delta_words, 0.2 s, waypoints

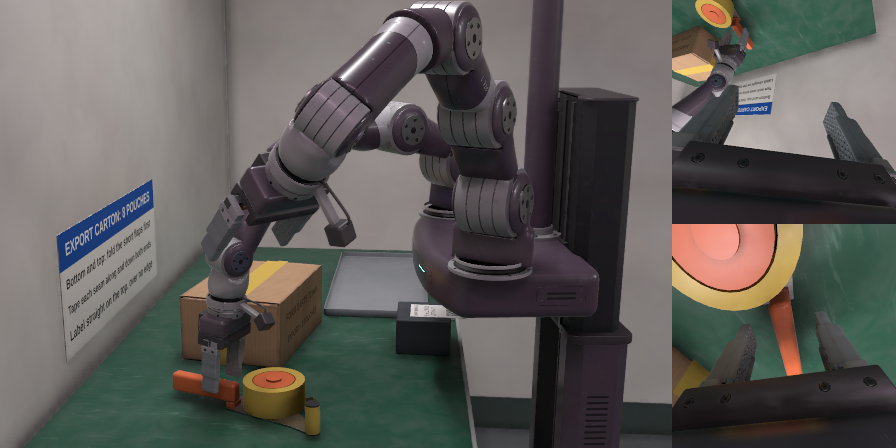R -199 605 1384, -9 100 3, -42 -1 -91, 65. L -106 257 999, -46 71 53, -75 1 -66, 94. Base. Camera 658, 0 23 97, 100 0 0

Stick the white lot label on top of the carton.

R right 1 up 52 near 1 tipaway 0 L right 0 B500500500
